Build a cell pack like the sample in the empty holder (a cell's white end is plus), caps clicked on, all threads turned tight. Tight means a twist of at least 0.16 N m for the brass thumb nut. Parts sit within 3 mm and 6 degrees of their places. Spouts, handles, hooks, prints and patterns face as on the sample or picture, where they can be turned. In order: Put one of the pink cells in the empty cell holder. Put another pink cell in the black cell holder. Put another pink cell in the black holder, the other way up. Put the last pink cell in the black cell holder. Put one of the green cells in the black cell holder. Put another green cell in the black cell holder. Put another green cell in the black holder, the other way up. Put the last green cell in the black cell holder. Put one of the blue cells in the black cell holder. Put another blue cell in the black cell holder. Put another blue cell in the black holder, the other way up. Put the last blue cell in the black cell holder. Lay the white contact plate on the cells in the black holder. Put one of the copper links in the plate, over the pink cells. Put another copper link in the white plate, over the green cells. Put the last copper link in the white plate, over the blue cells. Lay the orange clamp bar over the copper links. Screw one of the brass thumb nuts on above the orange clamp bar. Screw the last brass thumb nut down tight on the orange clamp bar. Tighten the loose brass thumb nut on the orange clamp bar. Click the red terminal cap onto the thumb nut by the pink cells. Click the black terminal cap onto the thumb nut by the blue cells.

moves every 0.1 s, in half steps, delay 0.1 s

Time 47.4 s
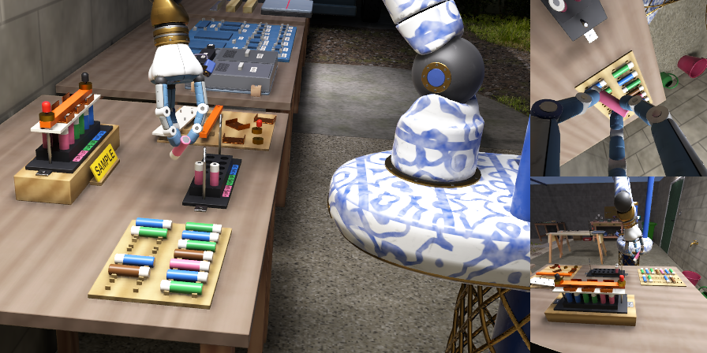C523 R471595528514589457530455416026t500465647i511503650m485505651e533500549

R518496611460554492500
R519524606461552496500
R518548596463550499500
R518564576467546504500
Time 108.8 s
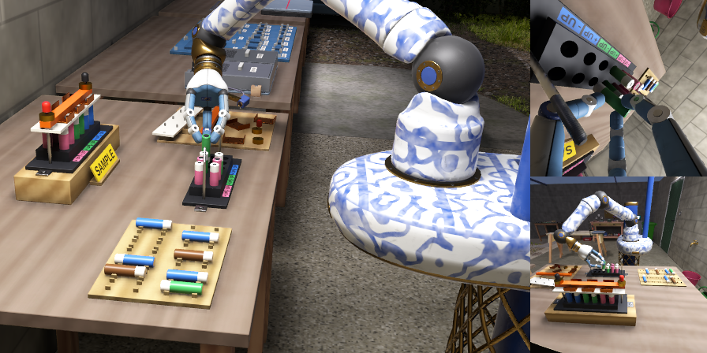C523 R477616574503563422503422437022t500472646i514505651m487504650e523533575

R504508505
R505508503
R504508502
R500506497
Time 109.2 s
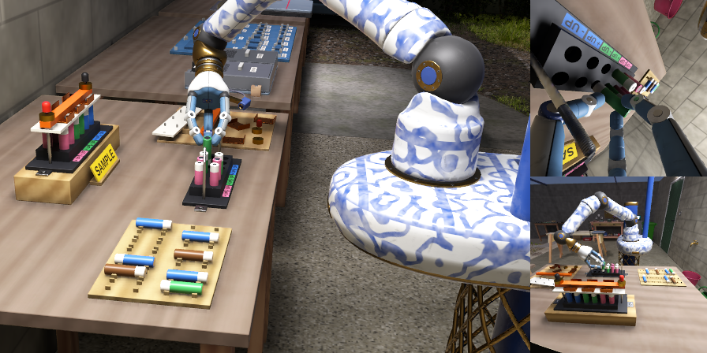C523 R477618575503563422503422437022t500472646i514505651m487504650e523534575

R495506494
R494506492
R497506493
R499504496
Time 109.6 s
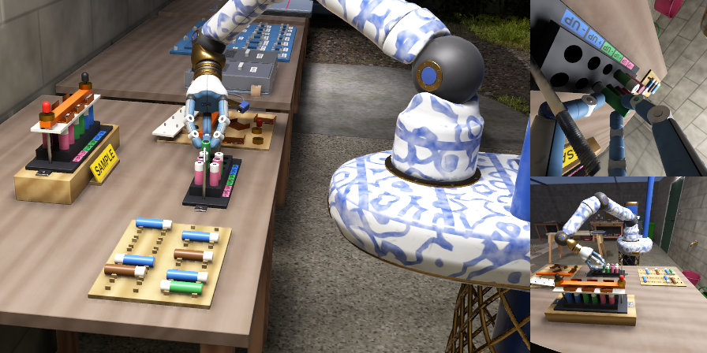C523 R476619573503563422503422437022t500472646i514505651m487504650e522534575

R500504500
hold
hold
R500500500
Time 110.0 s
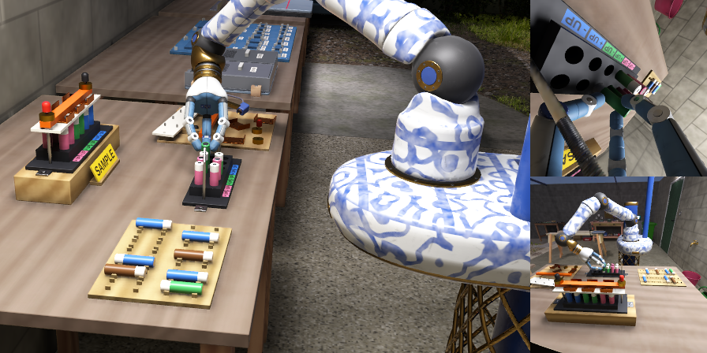C523 R476620573503563422503422437022t500472646i514505651m487504650e522535575

hold
R501500502
R502498506514500501500
R502498509530498502500e497448464
R501498507540498501500
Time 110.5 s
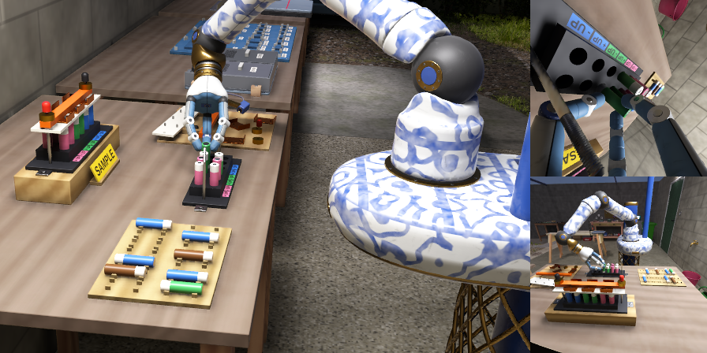C523 R477620574503568427503427432022t500472646i514505651m487504650e522533574

R499498506541500503500
R501500502540500501500
R502502499540500501500
R499500496540500501500
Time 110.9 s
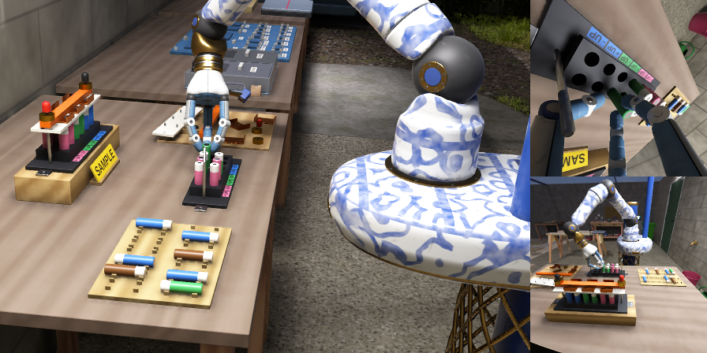C523 R477621575502586450504449414021t500472646i513505651m488504650e522519564

R499498496538498503500
R500498497524498501500
R500500497
Ri491499496m509501497
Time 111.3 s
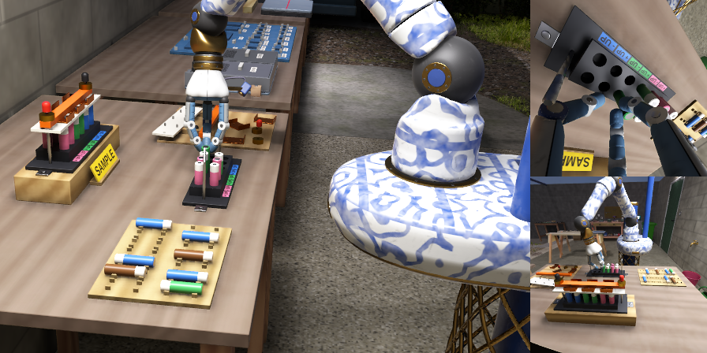C523 R477622575501595469505469405012t500472646i507503648m494501647e523510554

Ri492500497m507501498
Rt500487500i506505500m492507500
Rt500472501i508506500m492507500
Rt500472501i508506500
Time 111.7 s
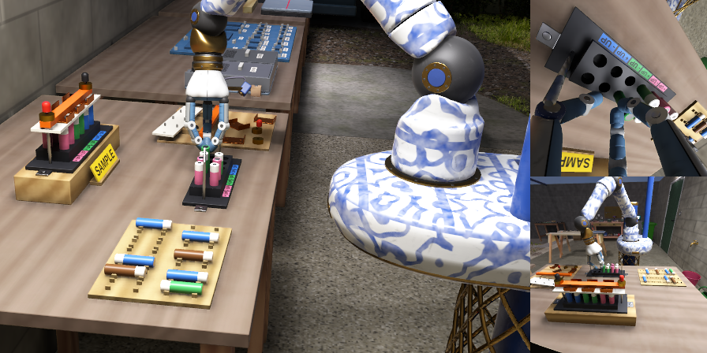C523 R477622575502595469505469405026t500459647i510505648m491503646e523510554

Rt500480499i508506499m493509499
Rt500491499i507507499m494510499
Ri507507498m494509498
Ri503502499m494503501
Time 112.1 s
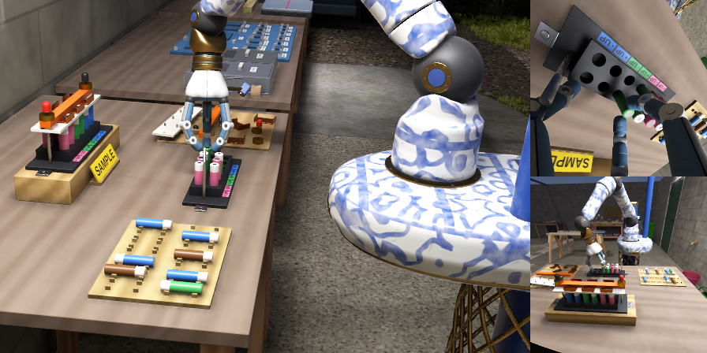C523 R477622575502595469505469405052t500439647i518511647m484512645e523510554

Ri500499500m498498502
Ri498497501m500496502
hold
hold
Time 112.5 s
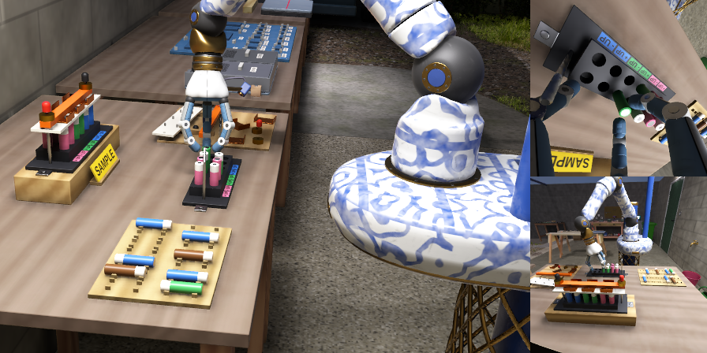C523 R477622575502595469505469405054t500439647i519511647m481511647e523510554

hold
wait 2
R500482500
R500460497500498500500
R499434493503490500500
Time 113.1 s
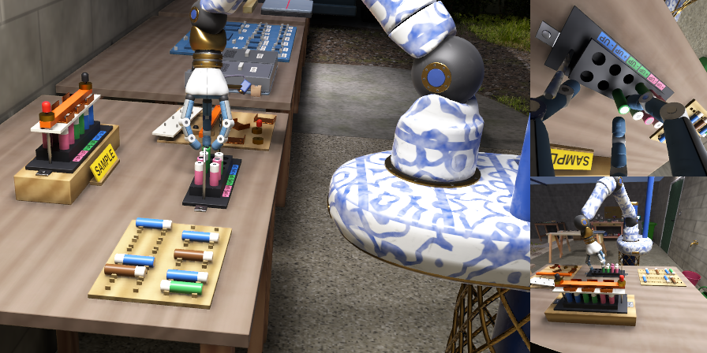C523 R477618575502595469505469405053t500439647i518510647m482511647e524508553

R497418484504482502500
R498422460506472501500
R500438433507464499500
R497462404508462501500
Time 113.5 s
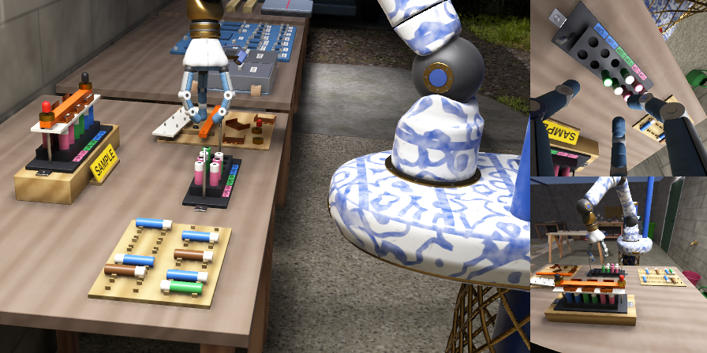C523 R477602567507597475524474407053t500439647i518510647m482511647e530499544

R496482384507460502500e517468435
R499494375507460502500
R502500372505460503500
R504510375505460503500
